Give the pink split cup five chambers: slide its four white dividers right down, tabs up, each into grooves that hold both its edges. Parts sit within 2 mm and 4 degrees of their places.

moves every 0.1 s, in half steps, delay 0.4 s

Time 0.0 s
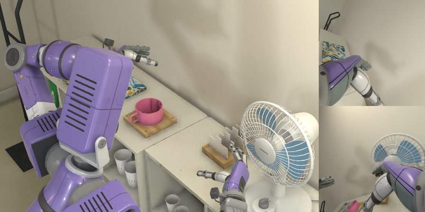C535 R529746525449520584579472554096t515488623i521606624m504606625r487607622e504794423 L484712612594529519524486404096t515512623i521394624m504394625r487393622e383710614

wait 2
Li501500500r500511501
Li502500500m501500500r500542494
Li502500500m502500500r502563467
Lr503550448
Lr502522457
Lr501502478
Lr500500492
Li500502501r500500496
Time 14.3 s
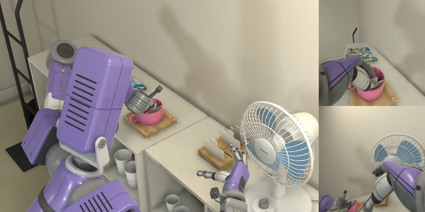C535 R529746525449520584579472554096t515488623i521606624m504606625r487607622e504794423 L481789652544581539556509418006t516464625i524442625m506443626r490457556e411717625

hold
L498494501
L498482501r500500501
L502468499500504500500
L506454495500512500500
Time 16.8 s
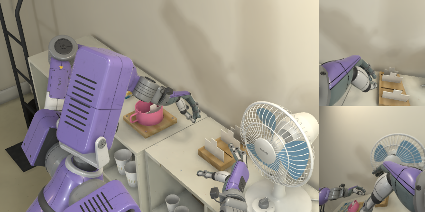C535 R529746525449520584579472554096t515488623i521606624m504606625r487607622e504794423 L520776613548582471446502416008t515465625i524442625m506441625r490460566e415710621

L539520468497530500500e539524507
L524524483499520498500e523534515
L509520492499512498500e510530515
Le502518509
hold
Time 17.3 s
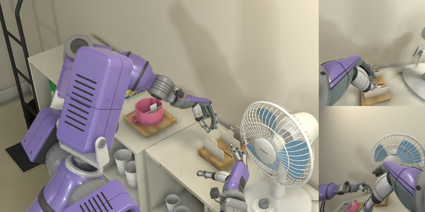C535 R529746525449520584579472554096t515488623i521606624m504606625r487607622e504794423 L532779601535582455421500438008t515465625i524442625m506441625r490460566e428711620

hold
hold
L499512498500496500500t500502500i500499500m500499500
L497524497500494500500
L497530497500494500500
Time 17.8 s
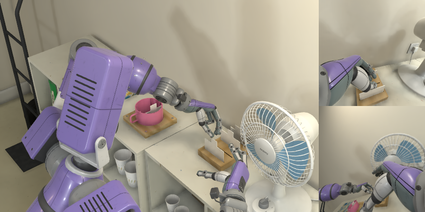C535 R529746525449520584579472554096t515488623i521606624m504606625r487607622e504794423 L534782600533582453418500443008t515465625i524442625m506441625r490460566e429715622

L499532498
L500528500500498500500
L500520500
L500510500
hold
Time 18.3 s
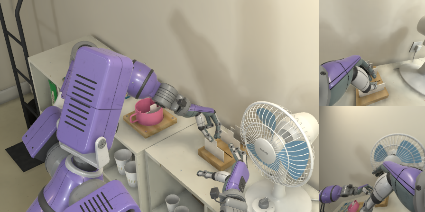C535 R529746525449520584579472554096t515488623i521606624m504606625r487607622e504794423 L533787600535582454420500440011t515466625i524441625m506440625r490460566e430719624

hold
Lt500496500i500503500m500502500
Lt500494500i500505500m500505500
Lt500494500i500505500
Lt500495500i500505500m500505500
Lt500495500i500505500m500505500
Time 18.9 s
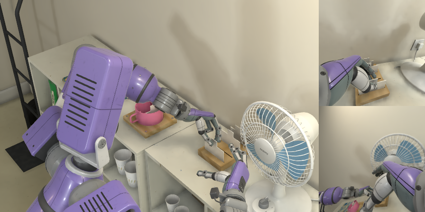C535 R529746525449520584579472554096t515488623i521606624m504606625r487607622e504794423 L533790600535582454421500439010t515466625i524441625m506441625r490460566e430722624

Lt500496498i499502499m500501499
Lt501491497i498503498m500502498r500500498
Lt501487495i498504497m500503497r500500497
Lm500504498r500500497
L500498500i499506498m500505498r500500497
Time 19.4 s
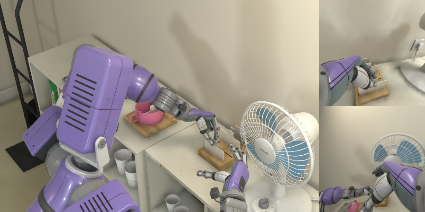C535 R529746525449520584579472554096t515488623i521606624m504606625r487607622e504794423 L533790600535582454421500439000t515461625i524447626m506446626r490460566e430721624

L500486500r500500497
L500470500r500500497
L499450498500496500500r500499497
L499436498500490500500
L499424498501480502500r500499497
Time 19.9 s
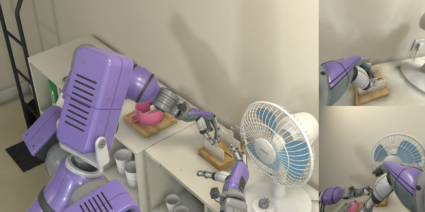C535 R529746525449520584579472554096t515488623i521606624m504606625r487607622e504794423 L533789600535582454421500439000t515459624i524446625m507446625r490460561e430721624

L496418501501470502500
L486426509503466500500
L475440520502466499500r500499499
L462460536500464500500
L450480549501462502500
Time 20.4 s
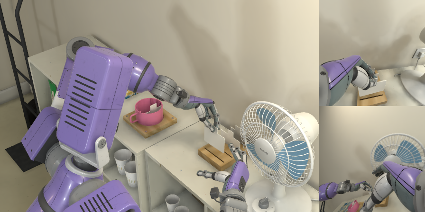C535 R529746525449520584579472554096t515488623i521606624m504606625r487607622e504794423 L533772600541582460430500428000t515459624i524446625m507446625r490458557e426710620

L443494554503464500500
L439498558503462500500
L439502558501462502500
L439502558501460502500
L442502558503460500500
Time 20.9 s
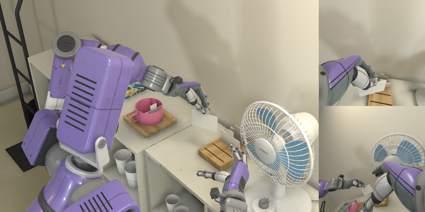C535 R529746525449520584579472554096t515488623i521606624m504606625r487607622e504794423 L522762611552582477458501409000t515459624i524446625m507446625r490458556e416706618

L443502557503462500500
L442502558501462502500
L442502558501462502500
L442502558503462500500
L442502558503460500500t502489496m499506497r500499500
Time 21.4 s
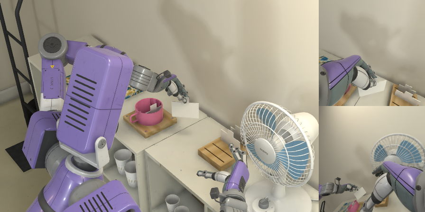C535 R529746525449520584579472554096t515488623i521606624m504606625r487607622e504794423 L507762627557582498492503400000t515459624i524446625m507446625r490458556e406707619

L442502558501460502500
L444502558501460502500
L444504558501462502500e491512505
L446508554503464500500e491512505
L457522543503466500500e505508506
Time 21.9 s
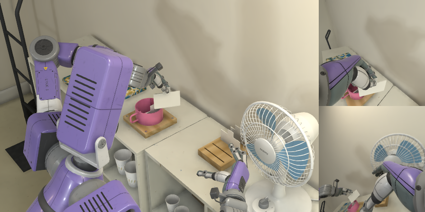C535 R529746525449520584579472554096t515488623i521606624m504606625r487607622e504794423 L491762643554582519528504404000t515459624i524446625m506446625r490457556e399710619

L473534527501472502500
L489538514501482502500
L497532505501490502500
L498518501
L500506500
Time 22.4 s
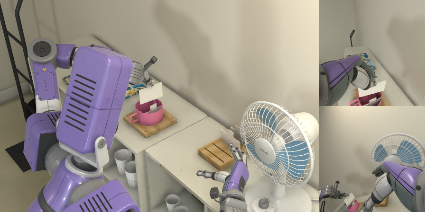C535 R529746525449520584579472554096t515488623i521606624m504606625r487607622e504794423 L478766656545582536556505417000t515459624i524446625m506446625r490457556e398712621

hold
hold
hold
L500502497497496497500
L499504496496492495500
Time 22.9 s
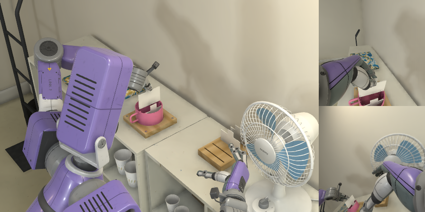C535 R529746525449520584579472554096t515488623i521606624m504606625r487607622e504794423 L478771657543582538560506420000t515459624i524446625m506446625r490457556e401713622

L500506497
L500508500
L500508500
L500510500
L500512500
L500512500
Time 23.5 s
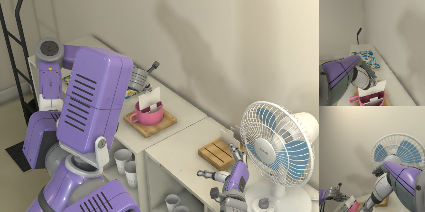C535 R529746525449520584579472554096t515488623i521606624m504606625r487607622e504794423 L478772657543582538563503422000t515459624i524446625m506446625r490457556e402713622

L500510500
L500508500
L500506500
hold
hold
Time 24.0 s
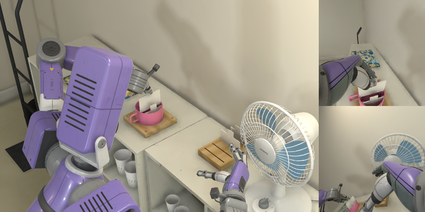C535 R529746525449520584579472554096t515488623i521606624m504606625r487607622e504794423 L478775657543582538563503422000t515459624i524446625m506446625r490457556e403713622

hold
L500510500
L500522500
L500534500496502498500
L498542501493504495500
L497540503492506494500
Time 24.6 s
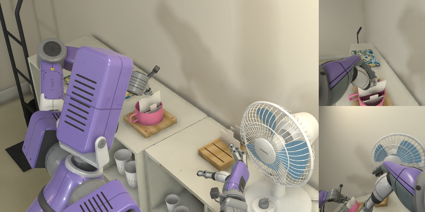C535 R529746525449520584579472554096t515488623i521606624m504606625r487607622e504794423 L478776657543582538563503422000t515459624i524446625m506446625r490457556e403714623

L498538501491508492500
L498528501492508494500
L498520501493508495500
L500512500
L500506500
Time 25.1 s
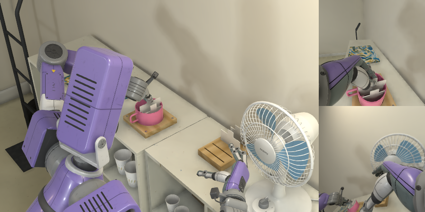C535 R529746525449520584579472554096t515488623i521606624m504606625r487607622e504794423 L478785657547582533560497420000t515459624i524446625m506446625r490457556e401720625

hold
hold
hold
Lt501494498i499503499m500503499
L498502501t499500500i500501500m500501500
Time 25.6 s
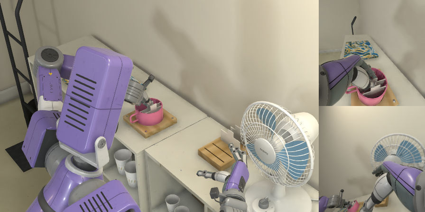C535 R529746525449520584579472554096t515488623i521606624m504606625r487607622e504794423 L477789657551582527556492418000t515459624i524446625m506446625r490457556e398723626

Lt500501500i500499500m500499500
L500500503t500501500i500498500m500498500
L500490503t500501500i500497500m500497500
L500476500t500502500i500497500m500497500
L503460497500506500500t500502500
L511448494500516500500
L529452484502526499500t500501500i500499500r500502504
L547466472502532499500r500503507
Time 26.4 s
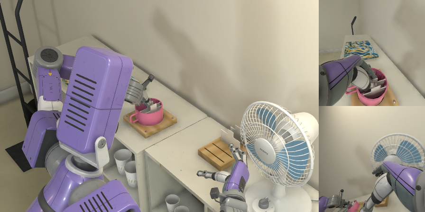C535 R529746525449520584579472554096t515488623i521606624m504606625r487607622e504794423 L477788657551582527556492418004t515462625i524444626m507444625r490457556e397722625

L559482465502536499500t500501500r500503507
L565492462500538497500r500501505
L566496461500540497500r500500503
L565498460503540497500r500500502
L566500461503540497500
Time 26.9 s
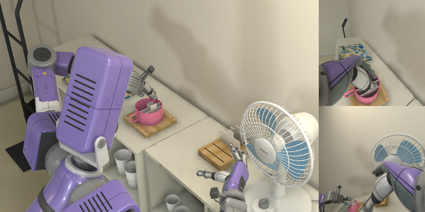C535 R529746525449520584579472554096t515488623i521606624m504606625r487607622e504794423 L485777652556581517539493408007t515464625i524442625m507442625r490459561e396719624

L566500461500540497500
L566500461500540497500
L568500460502540496500
L569500461503538497500
L569500461502538499500
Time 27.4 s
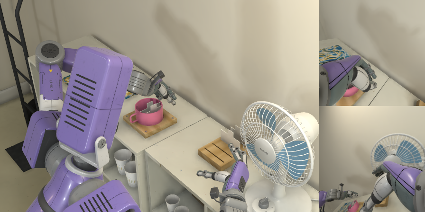C535 R529746525449520584579472554096t515488623i521606624m504606625r487607622e504794423 L503777641559580497503494400008t515465625i524442625m507442625r490460566e404715624

L569500461500540497500
L566500461502540496500
L566498461502538496500e553498493
L568500463502538499500e555506494
L569502461502538499500e554520500
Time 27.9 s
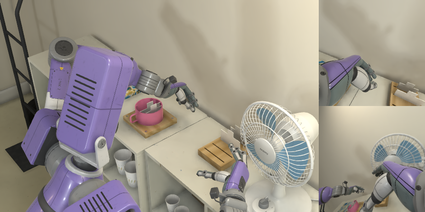C535 R529746525449520584579472554096t515488623i521606624m504606625r487607622e504794423 L521777629556580477467496406008t515465625i524442625m507442625r490460566e417712622

L568504463500538497500e553534505
L565508465500536497500e552542507
L559514467502534496500
L540522480500524497500
L519524492500512497500
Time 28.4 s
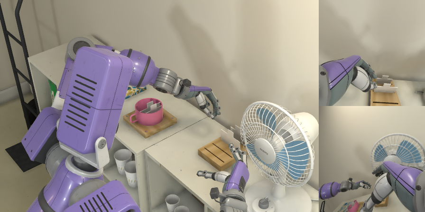C535 R529746525449520584579472554096t515488623i521606624m504606625r487607622e504794423 L539777618545580460436498423008t515465625i524442625m507442625r490460566e431715621

L506516498502506499500
L502506499500502500500
hold
hold
L497510503505498493500t500502500i500499500m500498501e496492498
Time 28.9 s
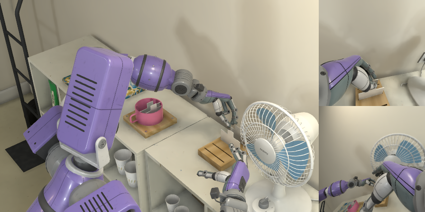C535 R529746525449520584579472554096t515488623i521606624m504606625r487607622e504794423 L549782612537579451420500439008t515465625i524442625m507442625r490460566e439725623

L493518501510498487500e495486497
L491520495508500488500i500499500m500498500e493494501
L492518494506500492500e492508506
L495514497503500495500e494514508
L496508495
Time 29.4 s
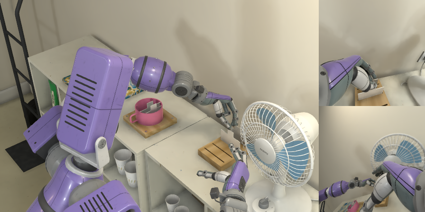C535 R529746525449520584579472554096t515488623i521606624m504606625r487607622e504794423 L549783612539579453421503439010t515466625i524441625m507441625r490460566e439724622

L497508497
L499510498
L500514500
L500514500
L501512502
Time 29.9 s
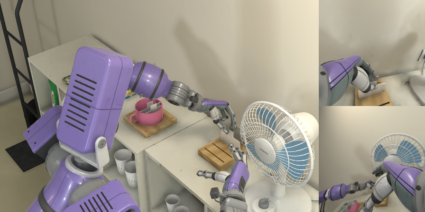C535 R529746525449520584579472554096t515488623i521606624m504606625r487607622e504794423 L548787611544579456421510440012t515467625i524441625m507440625r490460566e437726624

L500508500
hold
L500502500
hold
hold
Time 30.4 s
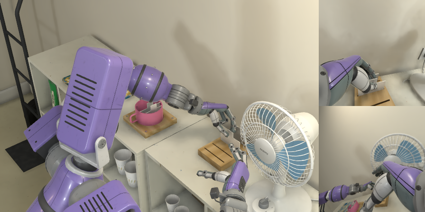C535 R529746525449520584579472554096t515488623i521606624m504606625r487607622e504794423 L548790611544579456421510440012t515467625i524441625m507440625r490460566e438729625

Lt500496500i500503500m500503500
Lt500493500i500505500m500505500
Li500506500m500505500
Lt500494500i500506500m500505500
Li500505500m500505500
Lt500495498i499502499m500501499
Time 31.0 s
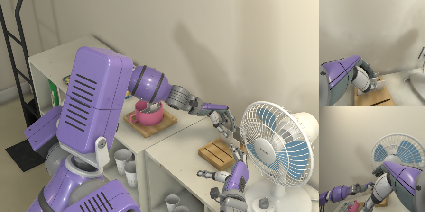C535 R529746525449520584579472554096t515488623i521606624m504606625r487607622e504794423 L547790611544579456421510440006t515463625i524443626m507442625r490460566e438729625

Lt501490496i498504498m499502498r500500499
Lt501486494i498505497m499503497r500500497
Lm499504498
L500498500t501488496i499507497r500500497
L500486500r500500497
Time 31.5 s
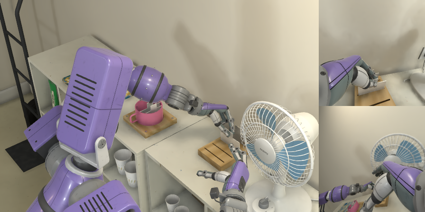C535 R529746525449520584579472554096t515488623i521606624m504606625r487607622e504794423 L547790611544579456421510440000t515460625i524446626m506446625r490460565e438729625

L500472500
L500456500500498500500r500499497
L499440498500494500500e486468493
L497426500500482500500r500499497e479480499
L494418499498472501500e479476496
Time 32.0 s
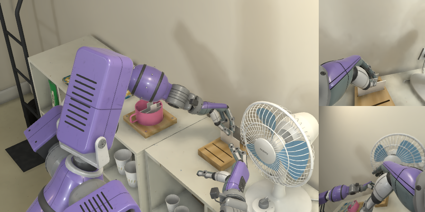C535 R529746525449520584579472554096t515488623i521606624m504606625r487607622e504794423 L547787611544579456421510439000t515459624i524446626m506446625r490460561e437726624

L488424505498468501500
L478438511500470500500r500499499
L459458526500468500500
L442476537498466501500
L433490544498466501500
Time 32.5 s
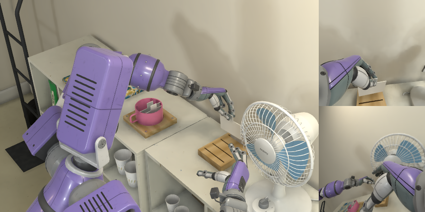C535 R529746525449520584579472554096t515488623i521606624m504606625r487607622e504794423 L546768611551578464433510426000t514459624i524447625m506445625r490459557e433719623

L429498545498464501500
L429502545498464501500
L429502545498464501500
L429502545498464501500
L427502547498464501500
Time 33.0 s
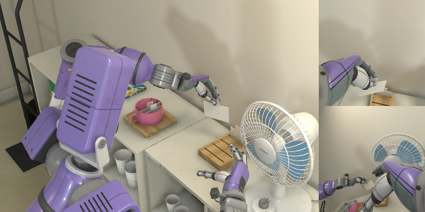C535 R529746525449520584579472554096t515488623i521606624m504606625r487607622e504794423 L532762622560578481460509409000t514459624i524447625m506445625r490458556e420716624

L430502547498464501500
L428502548498462501500
L430504547500462503500
L429502545498464504500
L430502547497464503500
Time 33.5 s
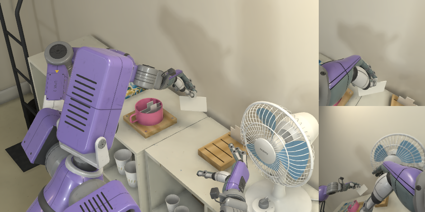C535 R529746525449520584579472554096t515488623i521606624m504606625r487607622e504794423 L512762635563578501492507401000t514459624i524447625m506445625r490458556e407719625

L430502547498462501500
L430504547498464501500
L431502546498464501500e474526503
L434506546498464501500e480526504
L437510543500464503500e484520503
